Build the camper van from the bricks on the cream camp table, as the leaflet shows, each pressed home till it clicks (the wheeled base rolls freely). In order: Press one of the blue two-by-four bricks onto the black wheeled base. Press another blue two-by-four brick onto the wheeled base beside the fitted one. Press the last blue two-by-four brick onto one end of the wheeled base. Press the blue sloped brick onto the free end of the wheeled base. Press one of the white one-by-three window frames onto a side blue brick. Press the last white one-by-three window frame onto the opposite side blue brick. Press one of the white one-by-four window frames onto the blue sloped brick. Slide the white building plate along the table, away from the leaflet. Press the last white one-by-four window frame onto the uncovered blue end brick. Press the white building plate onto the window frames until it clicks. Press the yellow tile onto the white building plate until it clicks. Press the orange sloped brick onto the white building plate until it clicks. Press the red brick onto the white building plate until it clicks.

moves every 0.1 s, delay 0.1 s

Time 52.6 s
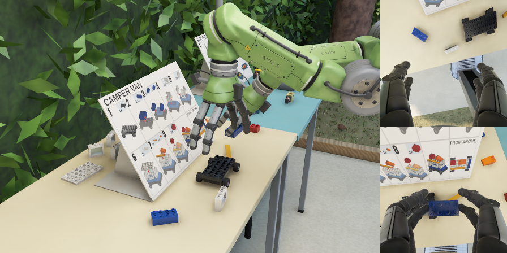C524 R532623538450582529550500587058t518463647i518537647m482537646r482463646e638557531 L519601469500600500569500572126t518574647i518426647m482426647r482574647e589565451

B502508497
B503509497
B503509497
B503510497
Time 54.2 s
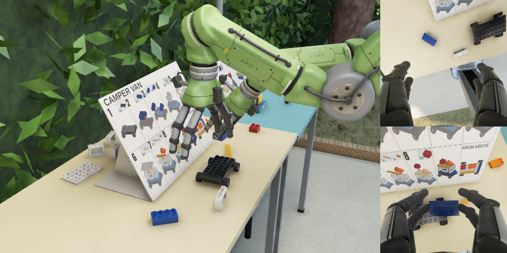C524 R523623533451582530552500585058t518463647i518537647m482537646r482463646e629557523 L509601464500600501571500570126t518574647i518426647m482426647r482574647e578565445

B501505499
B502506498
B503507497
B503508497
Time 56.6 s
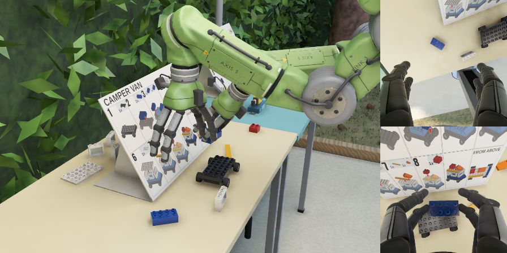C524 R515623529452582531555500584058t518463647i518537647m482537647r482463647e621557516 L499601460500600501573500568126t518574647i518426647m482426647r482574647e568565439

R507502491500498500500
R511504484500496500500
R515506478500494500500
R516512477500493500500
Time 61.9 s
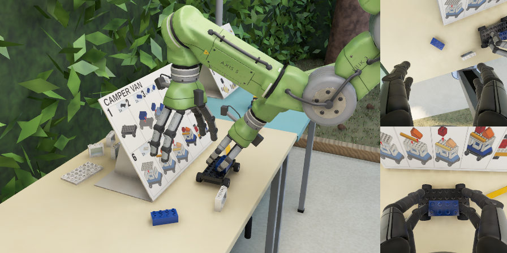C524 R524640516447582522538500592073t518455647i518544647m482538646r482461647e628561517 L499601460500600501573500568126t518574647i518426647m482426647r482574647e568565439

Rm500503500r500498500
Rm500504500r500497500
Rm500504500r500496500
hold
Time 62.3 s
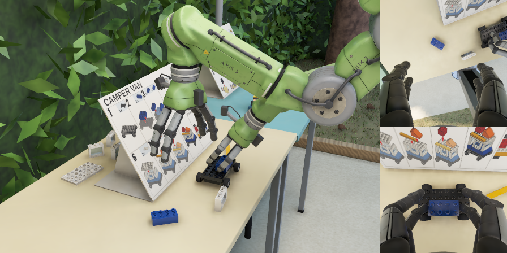C524 R524640516447582522538500592073t518455647i518544647m482542646r482459646e628561517 L499601460500600501573500568126t518574647i518426647m482426647r482574647e568565439

hold
Rm500501500
Rr500499500
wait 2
R501489500
R501480500
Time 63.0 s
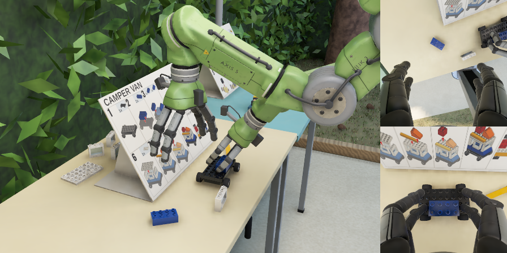C524 R524639516448582522538500592073t518455647i518544647m482544646r482456647e628561517 L499601460500600501573500568126t518574647i518426647m482426647r482574647e568565439

R502484500
R502493500
hold
hold
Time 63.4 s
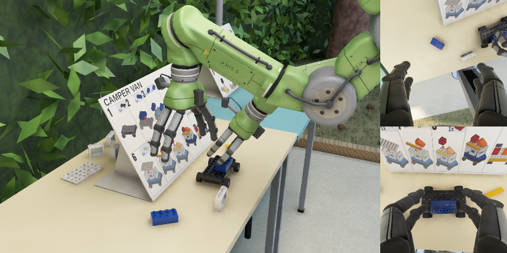C524 R524634516447582522538500592073t518455647i518544647m482544646r482456646e629560517 L499601460500600501573500568126t518574647i518426647m482426647r482574647e568565439

Rt500503500i500497500m500497500r500503500
Rt500508500i500492500m500491500r500508500
Rt500512500i500488500m500488500r500512500
Rt500512500i500488500m500488500r500512500
Rt500512500i500488500m500488500r500512500
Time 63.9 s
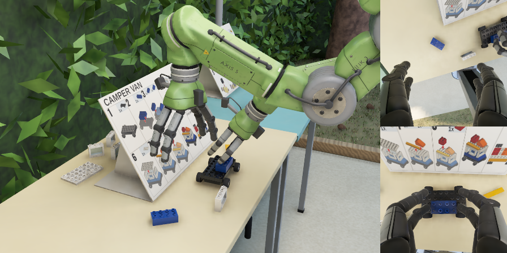C524 R524634516447582522538500592055t518465647i518535647m482535646r482465647e629560517 L499601460500600501573500568126t518574647i518426647m482426647r482574647e568565439

Rt500512500i500488500m500488500r500512500
Rt500513500i500488500m500488500r500512500
Rt500502500i500498500m500499500r500502500
Rt500505498i500493498m500493498r500507498
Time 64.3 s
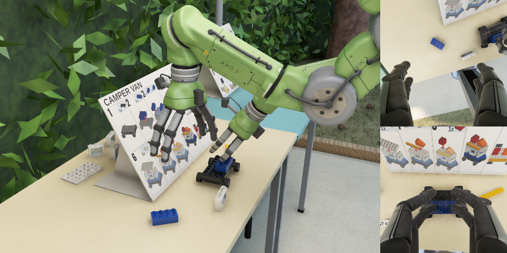C524 R524634516447582522538500592025t518480647i518522647m482521646r482479647e629560517 L499601460500600501573500568126t518574647i518426647m482426647r482574647e568565439

Rt500503500i500497500m500498500r500502500
Rt500504500i500496500m500496500r500504500
Ri500497501m500497501r500503501
Rt500503499i500495499m500496499r500505499
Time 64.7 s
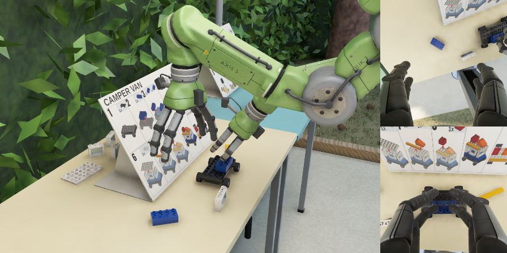C524 R524634516447582522538500592019t518483646i518518646m482518646r482482646e629560517 L499601460500600501573500568126t518574647i518426647m482426647r482574647e568565439

Rt500501500i500499500m500499500r500501500
hold
R501502500i500501501m500500501r500499501
R501506500t500499500
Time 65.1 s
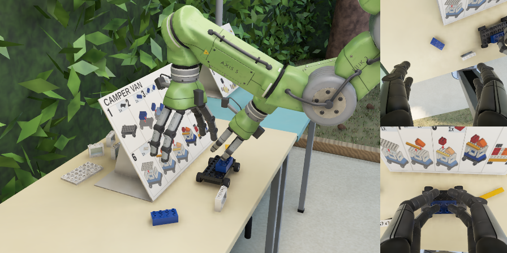C524 R524634516447582522538500592016t518485646i518516646m482516646r482484646e629560517 L499601460500600501573500568126t518574647i518426647m482426647r482574647e568565439

R501508500
R501508500
R503509501
R505512502500500499500
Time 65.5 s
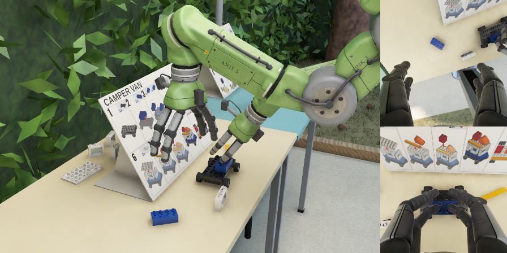C524 R524636516447582522538500592017t518484646i518516647m482516646r482484647e629560517 L499601460500600501573500568126t518574647i518426647m482426647r482574647e568565439

R506514503500501498500
R506516503r500501500
Rm500501501
hold
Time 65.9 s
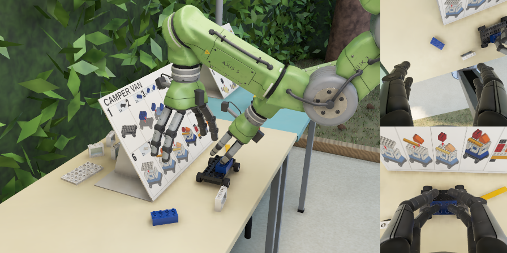C524 R524637516447582522538500592017t518484646i518516647m482516646r482484646e628561517 L499601460500600501573500568126t518574647i518426647m482426647r482574647e568565439

R505511502
R504507501r500501501
R503504500500500499500
R502500500500500500500
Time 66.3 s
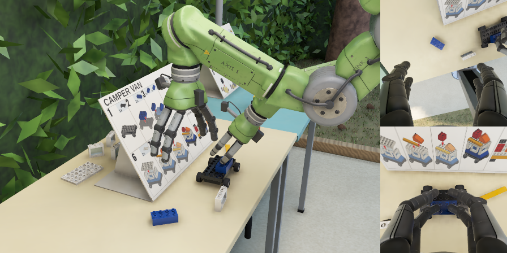C524 R524637516448582522539500592017t518484646i518516647m482516646r482484646e628561517 L499601460500600501573500568126t518574647i518426647m482426647r482574647e568565439

R502496500m500501501r500500501
R501493500
Rm500499500
R501498500
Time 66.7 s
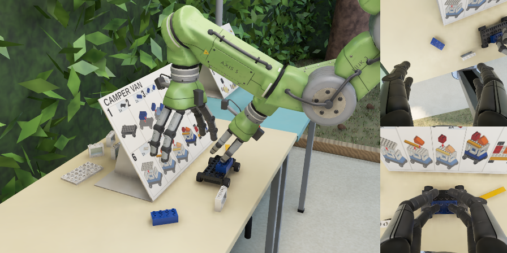C524 R524635516448582522538500592017t518484646i518516647m482517647r482484647e629560517 L499601460500600501573500568126t518574647i518426647m482426647r482574647e568565439

Rr500500499
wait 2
R501500500
R501502501
R501505501
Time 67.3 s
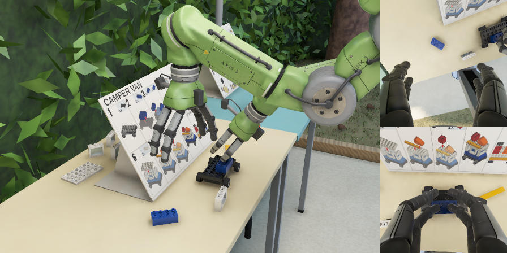C524 R524635516448582522539500592017t518484646i518516647m482516647r482484646e629560517 L499601460500600501573500568126t518574647i518426647m482426647r482574647e568565439

R501508501
R501509501
R502510502500500499500
R503513503m500502501r500500501
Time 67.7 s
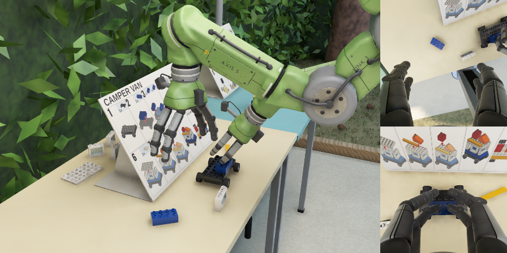C524 R524637516447582522538500592017t518484646i518516647m482514646r482484646e628561517 L499601460500600501573500568126t518574647i518426647m482426647r482574647e568565439

R503516504
hold
Rm500502502
R503512502r500500502
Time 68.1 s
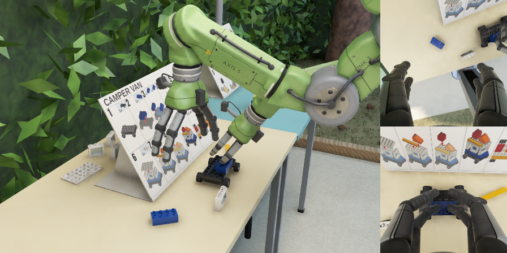C524 R524637517447582521538500592017t518484646i518516647m482515645r482484645e628561517 L499600460500600501573500568126t518574647i518426647m482426647r482574647e568565439

R503508501m500503502
R502504501m500503502r500499502
R502500500500500500500m500502502r500498502
R502496499m500502502
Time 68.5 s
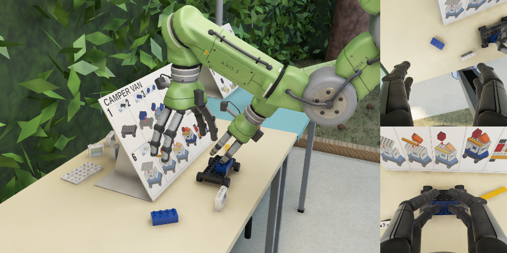C524 R524637517448583522539500592017t518484646i518516647m482516646r482486646e628561517 L499601460500600501573500568126t518574647i518426647m482426647r482574647e568565439

R502493499501500501500m500502502r500497502
R501494499m500499500r500499500
R501497499500500501500m500498499r500500499
Rr500501499
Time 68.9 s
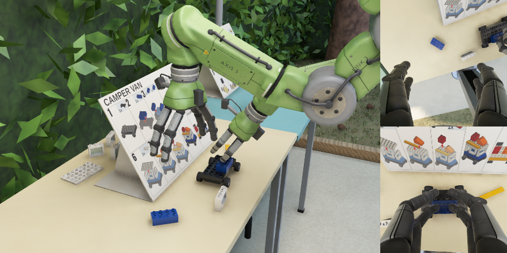C524 R524635516448582522538500592017t518484646i518516647m482518648r482483648e629560517 L499601460500600501573500568126t518574647i518426647m482426647r482574647e568565439

Rm500499499
hold
R501501501
R501503502
R501506502
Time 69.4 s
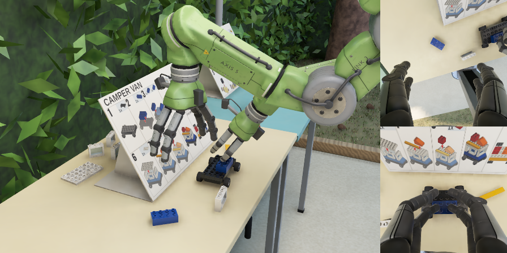C524 R524635516447582522538500592017t518484646i518516647m482516647r482484647e629560517 L499601460500600501573500568126t518574647i518426647m482426647r482574647e568565439

R501509501
R500510502500500499500
R501512503r500499500
R501515504
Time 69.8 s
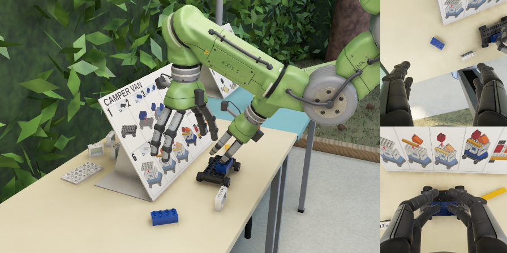C524 R524637517447582522538500592017t518484646i518516647m482515646r482485646e628561517 L499600460500600501573500568126t518574647i518426647m482426647r482574647e568565439

R501518505500501498500
R502518505r500499502
Rm500502503r500499503
R503513503501500499500
